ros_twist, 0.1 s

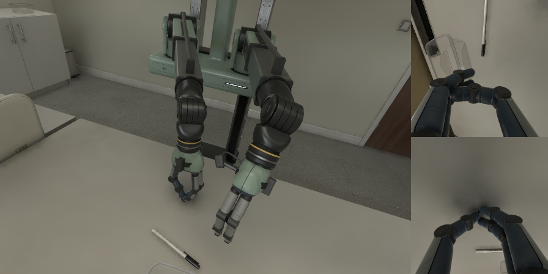R 704 143 19, 15 7 -99, 13 99 9, 0, tips 0 -9 145, 12 8 147, -12 4 145. L 827 280 112, 46 -14 -88, -84 26 -48, 0, tips 0 -28 105, 12 -16 147, -12 -16 147. Camera 1103 271 502, -81 -19 -56, -31 94 13

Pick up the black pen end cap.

right_twist: {linear: {x: 0.001, y: -0.004, z: 0.039}, angular: {x: 0.18, y: 0.06, z: 0.09}}
right_gripper: {position: 0.000}
right_thumb: {thumb_x: 0.000, thumb_y: 0.010, thumb_z: -0.013}
right_index: {index_x: 0.000, index_y: 0.000, index_z: 0.000}
right_middle: {middle_x: 0.000, middle_y: 0.000, middle_z: 0.000}
left_twist: {linear: {x: 0.000, y: 0.000, z: 0.000}, angular: {x: 0.00, y: 0.00, z: 0.00}}
left_gripper: {position: 0.000}
left_thumb: {thumb_x: 0.000, thumb_y: 0.000, thumb_z: 0.000}
left_index: {index_x: 0.000, index_y: 0.000, index_z: 0.000}
left_middle: {middle_x: 0.000, middle_y: 0.000, middle_z: 0.000}
